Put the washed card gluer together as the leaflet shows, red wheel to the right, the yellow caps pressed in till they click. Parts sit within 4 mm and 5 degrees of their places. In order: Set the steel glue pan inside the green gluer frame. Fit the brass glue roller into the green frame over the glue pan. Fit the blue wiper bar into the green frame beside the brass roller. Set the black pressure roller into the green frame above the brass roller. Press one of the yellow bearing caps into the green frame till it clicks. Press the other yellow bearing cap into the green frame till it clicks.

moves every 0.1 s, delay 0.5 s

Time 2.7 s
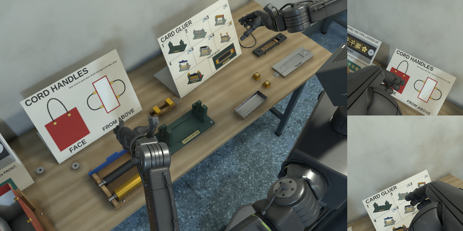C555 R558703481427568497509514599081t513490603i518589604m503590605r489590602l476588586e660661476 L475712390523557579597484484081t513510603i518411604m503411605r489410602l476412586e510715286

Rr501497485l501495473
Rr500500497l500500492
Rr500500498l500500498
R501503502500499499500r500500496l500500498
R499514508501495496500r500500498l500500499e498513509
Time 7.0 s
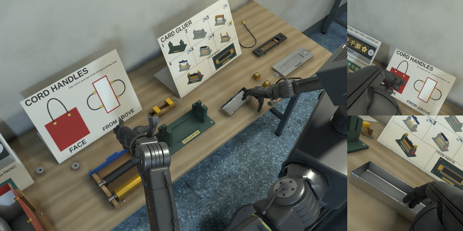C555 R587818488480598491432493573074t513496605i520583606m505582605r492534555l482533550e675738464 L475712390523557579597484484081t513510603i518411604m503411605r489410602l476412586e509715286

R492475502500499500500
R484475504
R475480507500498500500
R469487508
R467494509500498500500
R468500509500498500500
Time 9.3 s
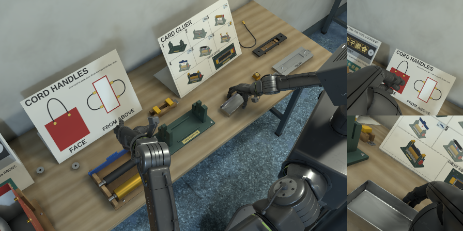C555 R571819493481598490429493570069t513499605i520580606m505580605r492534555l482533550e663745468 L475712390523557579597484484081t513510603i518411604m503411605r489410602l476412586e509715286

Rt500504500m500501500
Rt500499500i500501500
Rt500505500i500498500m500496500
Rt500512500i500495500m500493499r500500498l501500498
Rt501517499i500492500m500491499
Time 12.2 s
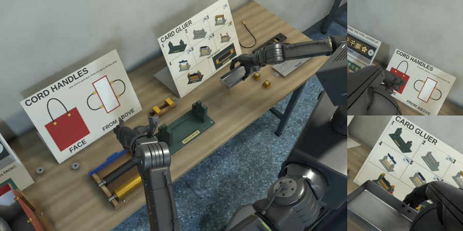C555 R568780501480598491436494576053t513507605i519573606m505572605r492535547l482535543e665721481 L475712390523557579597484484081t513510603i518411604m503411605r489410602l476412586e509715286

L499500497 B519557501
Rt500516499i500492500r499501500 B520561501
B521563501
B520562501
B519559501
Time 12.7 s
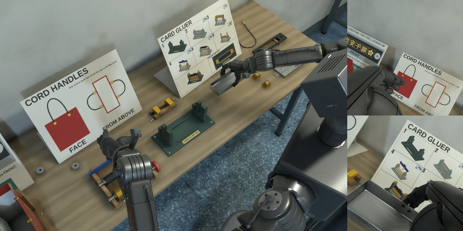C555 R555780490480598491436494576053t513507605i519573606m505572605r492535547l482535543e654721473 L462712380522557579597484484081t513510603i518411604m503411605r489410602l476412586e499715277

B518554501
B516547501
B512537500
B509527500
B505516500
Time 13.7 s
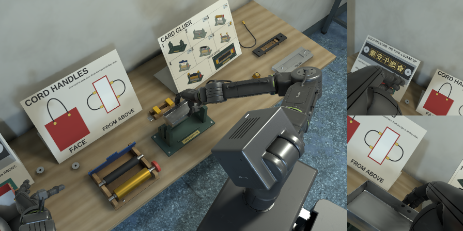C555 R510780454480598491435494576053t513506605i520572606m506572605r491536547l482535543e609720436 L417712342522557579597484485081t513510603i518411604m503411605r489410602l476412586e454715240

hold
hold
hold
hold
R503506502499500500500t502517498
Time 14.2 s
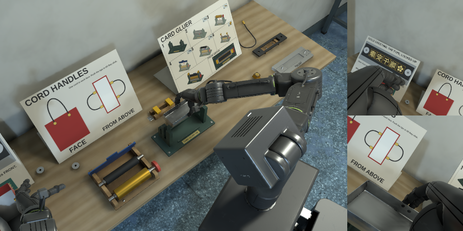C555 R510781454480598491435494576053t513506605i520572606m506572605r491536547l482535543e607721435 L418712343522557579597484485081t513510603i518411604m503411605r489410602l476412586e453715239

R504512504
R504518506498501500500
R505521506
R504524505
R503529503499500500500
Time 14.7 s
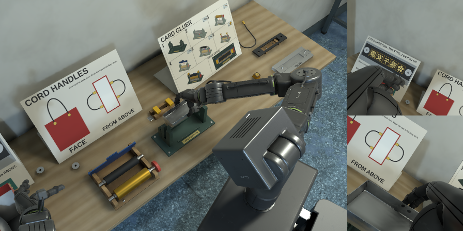C555 R510781454480598491435494576053t513506605i520572606m506572605r491536547l482535543e607721435 L418712343522557579597484485081t513510603i518411604m503411605r489410602l476412586e453715239

R502537501
R501544500
R501547499
R501546499
R501538499
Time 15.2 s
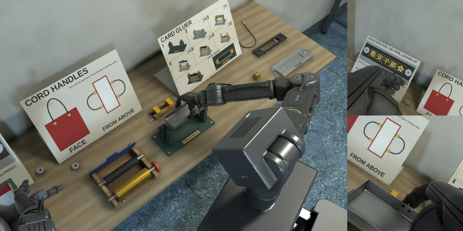C555 R511789456480597489436496577053t513507605i520573606m506572605r491536547l482535543e607725434 L418712343522557579597484485081t513510603i518411604m503411605r489410602l476412586e453715239

R501530499
R501523499
R501518498
R501511499
R501505499
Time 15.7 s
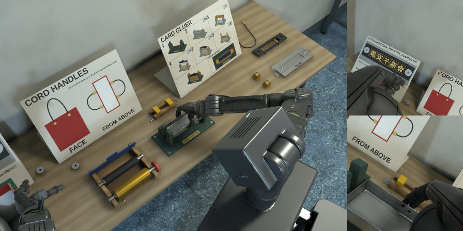C555 R511807457480597488436496576053t514507605i520573606m506572605r491536547l482535543e605737429 L418712343522557579597484485081t513510603i518411604m503411605r489410602l476412586e453715239

hold
Rt500517499m499491499
hold
hold
Rt500509500i500496500m500496500
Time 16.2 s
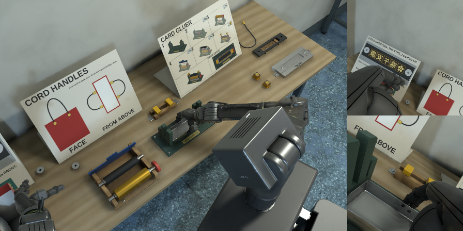C555 R511816457480597488436496576053t514507605i520573606m506572605r491536547l482535543e602744425 L418712343522557579597484485081t513510603i518411604m503411605r489410602l476412586e453715239

R501499500499500499500t501500500i500501500m501500500
Rt500499500m500501500
R501497500500500500500t500499500i500502500m500502500
R501488499501500502500t500499500i500502500m500502500
R501477499503500504500t500498500i500503500m500503500
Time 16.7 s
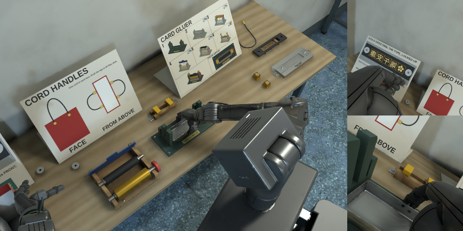C555 R511816457480597489436496576053t513506605i520573606m505572605r491536547l482535543e602744425 L418712343522557579597484485081t513510603i518411604m503411605r489410602l476412586e453715239

R502460499504500507500t500497500i500502500m500503500
R501447498506499510500t500497500i500501500
R499438494507499512500r500499504l500499501e524475502
R494438486509499514500t499499500r500499503l501498504e522484496
R483450471510499513500i500501500r500498505l500499503e513510483
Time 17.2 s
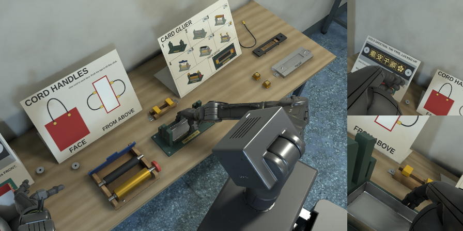C555 R512813457479597489436495576060t514503605i520576606m506575605r491536547l482535543e603743426 L418712343522557579597484485081t513510603i518411604m503411605r489410602l476412586e453715239

R473467457512500512500r500499504l500499505e500537470
R465482447513500511500r500499504
R461491443513501511500r500500502l501499503
R460498440512500510500r500500502l501500501
R460502439511500509500l501500501e468555442
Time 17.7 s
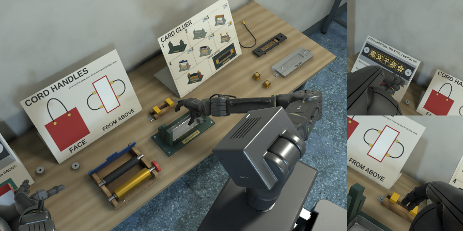C555 R510792455466594498437479575064t513501605i520577606m506577605r491535550l482534545e611736426 L418712343522557579597484485081t513510603i518411604m503411605r489410602l476412586e453715239

R461507439510501506500l500500501e465547442
R462512439508502504500e462540443
R464517439506502501500
R465520440505502500500
R466522440505502499500e463519447
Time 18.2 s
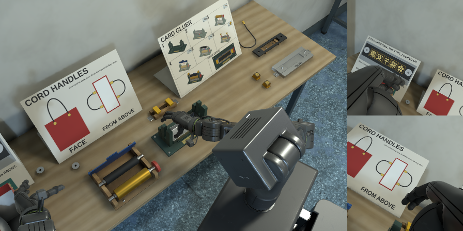C555 R495787434453587514442457569064t513500605i520577606m506577605r491534555l482533549e607755410 L418712343522557579597484485081t513510603i518411604m503411605r489410602l476412586e453715239

R467524441504502499500e463513463
R470526447504502499500e464508482
R473529457504501499500e465505498
R479533474e470503508
R484536489e476502509
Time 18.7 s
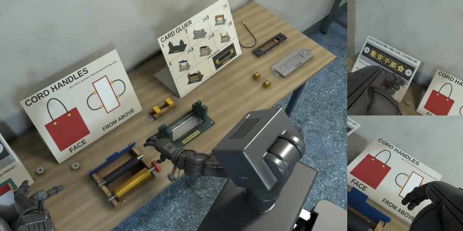C555 R480793409450583524445448566064t513500605i520577606m506577605r491534556l482533550e592772386 L418712343522557579597484485081t513510603i518411604m503411605r489410602l476412586e453715239

R488532501e481501507
R491525505
R495515504
hold
hold
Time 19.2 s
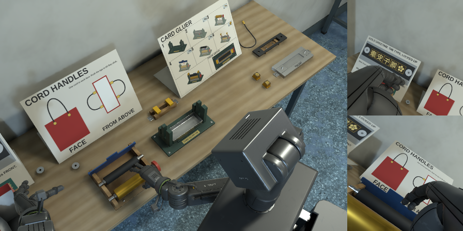C555 R468805391452582530446445564064t513500605i520577606m506577605r491534556l482533550e578776377 L417712342522557579597484485081t513510603i518411604m503411605r489410602l476412586e453715239

hold
hold
hold
hold
R501499501
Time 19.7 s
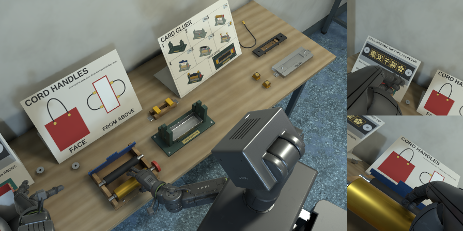C555 R465813392452583530446446564064t513500605i520577606m506577605r491534556l482533550e572776379 L418712342522557579597484485081t513510603i518411604m503411605r489410602l476412586e453715239

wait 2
Rt500504500i500497500m500495500
hold
Ri500497500m500495500
Rt500504500i500497500m500495500
Ri500497500m500495500
Rt500504500i500497500m500495500
Rt500503500i500497500m500495500
Rt500504500i500496500m500495500
Ri500496500m500495500
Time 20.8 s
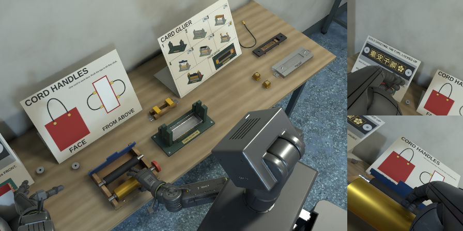C555 R465813392452583530446446564055t513505605i520574606m506571605r491534556l482533550e572776379 L418712342522557579597484485081t513510603i518411604m503411605r489410602l476412586e453715239

Rt500504500i500496500m500499500
Rt500504500i500495500
Rt500499500i500494500
Ri500494500
Rt500506499i499497499m500496499r500500499
Rt501518497i499492498m499491497r500500498l500500498
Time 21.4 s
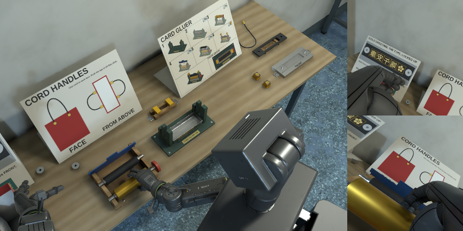C555 R465813392452583530446446564044t513510605i520568606m506565606r491534556l482533550e572776379 L418712342522557579597484485081t513510603i518411604m503411605r489410602l476412586e453715239

Rt502528493i499486496m499486495r500500497l501500498
R502499500t502528493i499485497m499486496
R502497500t502529492i498484496m500485495r500500498l501501498
R502492500r500500498
R502483500r500500498l500500498
R503469502i499485497r500500498l500500498e504498509
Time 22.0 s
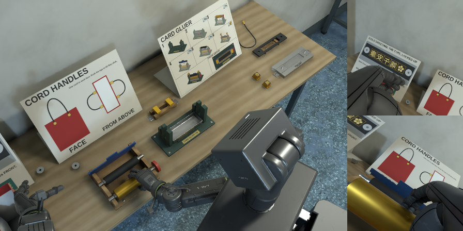C555 R465813392452583530446446564039t513512604i520564605m505564605r491534554l482533549e572776379 L417712342522557579597484485081t513510603i518411604m503411605r489410602l476412586e453715239

R506455507e506497515
R512444515m499487496r500500498l500500498e511496521
R520441525499500500500e516495525
R527444536499500499500e522492531
R532451544499500499500t503531492r500501498l500501499e526488537
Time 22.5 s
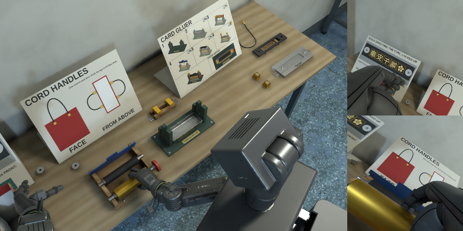C555 R465811392452583530446446564038t512512605i519562605m506562605r492534551l482533546e573776379 L417712343522557579597484485081t513510603i518411604m503411605r489410602l476412586e453715239

R536460551497500497500e529483543
R538471556493500495500e530477548
R539482560490500492500e531471551
R540491562489500491500e533464551
R541497563488500490500e533458550
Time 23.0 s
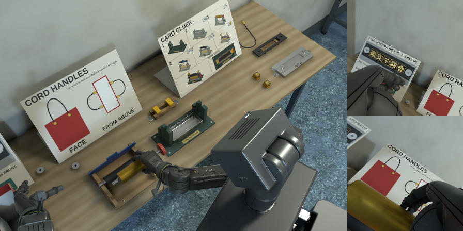C555 R472788403453584528445447565038t512511605i520562605m505562605r492534549l482534544e580773390 L417712343522557579597484485081t513510603i518411604m503411605r489410602l476412586e453715239

R541499563488501490500e533453547
R541500562488501490500e531448545
R542501560487501489500
R543502556487500489500
R543503551487500489500
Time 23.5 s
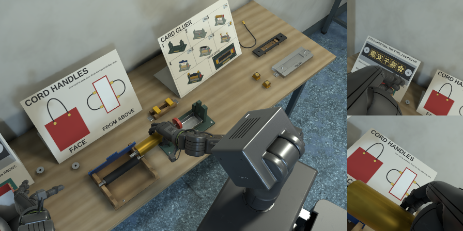C555 R488782427462591517440462570038t512511605i520562605m505562605r492535548l482534543e594761411 L418712343522557579597484485081t513510603i518411604m503411605r489410602l476412586e453715239

R538503541489500491500
R530502530492501493500
R521500519495501495500
hold
hold
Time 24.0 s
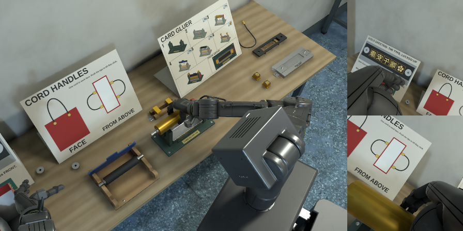C555 R503784449476597501436483575038t512511605i520562605m505562605r492535548l482534543e604744425 L418712343522557579597484485081t513510603i518411604m503411605r489410602l476412586e453715239

hold
hold
hold
Rt505531492r500501499l500501499
R501498498
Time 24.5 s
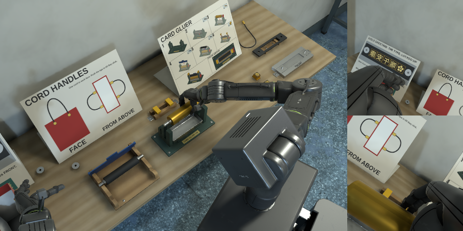C555 R514786459484598491436496576038t512512605i520562605m505562605r492535548l482534543e609728431 L418712343522557579597484485081t513510603i518411604m503411605r489410602l476412586e453715239

R501498497
hold
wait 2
R500506499499499501500
R500515499498498502500
R500521499498498502500t502531492r500501500
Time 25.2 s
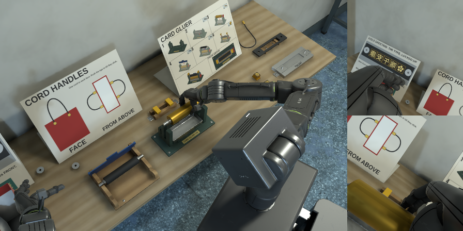C555 R514786459484598492436496576038t513512605i520562605m505562605r492535547l481535542e609728431 L418712343522557579597484485081t513510603i518411604m503411605r489410602l476412586e453715239

R500523499
R500527499499499501500
R501534499
R501538499
R501538499
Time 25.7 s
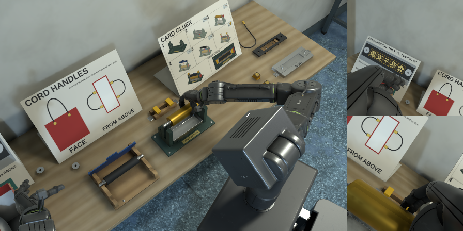C555 R513789459483598490435496576038t513512605i520562605m505562605r492535547l481535542e609730431 L418712343522557579597484485081t513510603i518411604m503411605r489410602l476412586e453715239

R501531499
R501522499
R501512499
hold
hold
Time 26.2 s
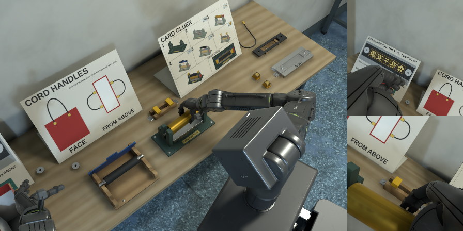C555 R513805459482598488434497575038t513512605i520562606m505562605r492536547l481535542e606740426 L418712343522557579597484485081t513510603i518411604m503411605r489410602l476412586e453715239

hold
hold
R500500499t500516497i499493498m500493498
Rt500501500i500500501m500499500
R501499499t500499500i500501500m500501500
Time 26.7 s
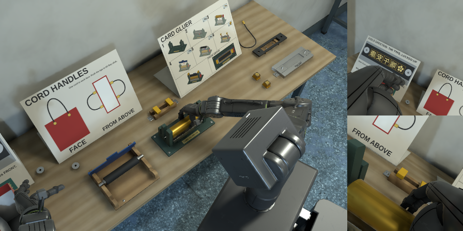C555 R513811459482598488434497575038t513512605i520562605m505562605r492536547l481535542e604744424 L418712343522557579597484485081t513510603i518411604m503411605r489410602l476412586e453715239

R501497499t500499500i500501500m500502500
R501488499499500500500t500499500i500502500m500502500
R501476499498500501500t500498500i500502500m500502500
R501458499497501503500t500494500i500508500m500507500r500499503l500499503e511471514
R499445498496501505500t500495500m500507500l500499502e512462518
R488441491495501506500t500498500r500498506l500499503
R474447482493501507500r500500503l501498503
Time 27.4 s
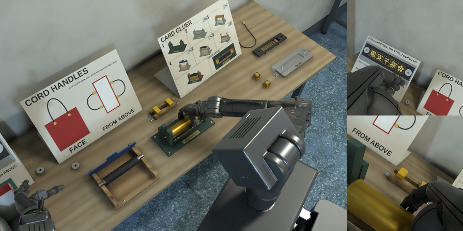C555 R513811459482598488434497575042t513509605i520565606m505565606r492536547l481535542e604744424 L418712343522557579597484485081t513510603i518411604m503411605r489410602l476412586e453715239

R458464472492501507500t500501500m501501500r500500503l501498503
R448480466492500507500r500500502l501499503
R441492462492500507500
R439497460492500507500r500500502
R438500460493500506500l500500501
